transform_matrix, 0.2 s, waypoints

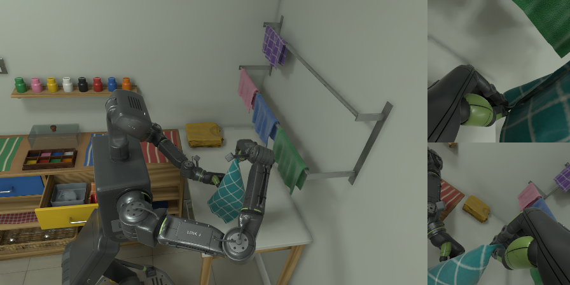R 465 -23 596, 5 33 -94, 15 93 34, 0, tips 12 43 124, 21 50 125, 3 49 127, -12 47 121, -27 49 110. L 468 16 368, 22 -96 -17, -98 -22 0, 0, tips 15 -40 125, 21 -51 126, 4 -47 125, -13 -47 122, -27 -49 109. Base. Camera -15 -852 1383, 32 73 -60, 94 -33 10
right matrix: -0.988 0.146 0.053 0.465 0.155 0.929 0.335 -0.023 0.000 0.339 -0.941 0.596; gripper: 0.000; thumb: 0.012 0.043 0.124; index: 0.021 0.050 0.125; middle: 0.003 0.049 0.127; ring: -0.012 0.047 0.121; little: -0.027 0.049 0.110
left matrix: 0.038 -0.975 0.217 0.468 -0.171 -0.220 -0.960 0.016 0.985 0.000 -0.175 0.368; gripper: 0.000; thumb: 0.015 -0.040 0.125; index: 0.021 -0.051 0.126; middle: 0.004 -0.047 0.125; ring: -0.013 -0.047 0.122; little: -0.027 -0.049 0.109
base: 0.000 0.000 0.000

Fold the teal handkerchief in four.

right matrix: -0.988 0.146 0.052 0.466 0.155 0.930 0.334 -0.023 0.000 0.338 -0.941 0.596; thumb: 0.018 0.065 0.114; index: 0.020 0.037 0.120; middle: 0.005 0.041 0.123
left matrix: 0.037 -0.978 0.204 0.469 -0.171 -0.207 -0.963 0.017 0.985 0.000 -0.175 0.369; thumb: 0.018 -0.066 0.115; index: 0.020 -0.037 0.120; middle: 0.004 -0.041 0.122; ring: -0.013 -0.048 0.122; little: -0.027 -0.050 0.109
